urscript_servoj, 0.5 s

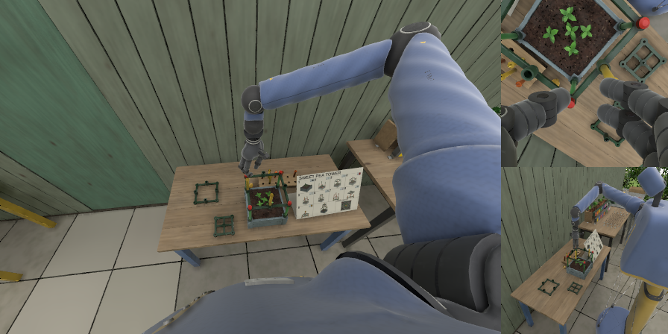R joints 101 37 -114 118 -70 -1 50, 648 -154 401, 1 1 -100, -50 87 0, 28, tips 0 -26 176, 15 25 178, -15 25 178. Torso joints 904. Base. Camera 133 -24 1036, 63 -15 -76, -23 -97 0
servoj([1.7567, 0.6411, -1.9821, 2.0678, -1.2299, -0.0188, 0.8740])
rq_move(207)
set_thumb([0.000, -0.026, 0.176])
set_index([0.015, 0.025, 0.178])
set_middle([-0.015, 0.025, 0.178])
set_torso([0.904])
set_base([0.000, 0.000, 0.0000])

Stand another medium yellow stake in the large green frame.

servoj([1.6851, 0.6884, -2.0138, 1.8812, -1.1907, -0.0360, 0.9450])
rq_move(208)
set_index([0.015, 0.024, 0.178])
set_torso([0.906])
set_base([0.000, 0.000, -0.0001])
